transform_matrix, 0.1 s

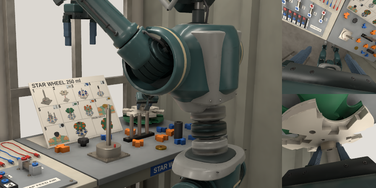R 612 -611 87, 54 -51 -67, 69 72 0, 47. L 402 109 464, 0 0 -100, 0 -100 0, 110. Base. Camera -471 1078 527, 54 -82 -18, -84 -55 1
right matrix: -0.482 0.691 0.539 0.612 0.462 0.723 -0.514 -0.611 -0.744 0.002 -0.668 0.087; gripper: 0.047
left matrix: 1.000 0.000 0.000 0.402 0.000 -1.000 0.000 0.109 0.000 0.000 -1.000 0.464; gripper: 0.110
base: 0.000 0.000 0.000

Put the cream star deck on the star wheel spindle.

right matrix: -0.482 0.691 0.540 0.613 0.463 0.723 -0.513 -0.611 -0.744 0.003 -0.668 0.101; gripper: 0.035
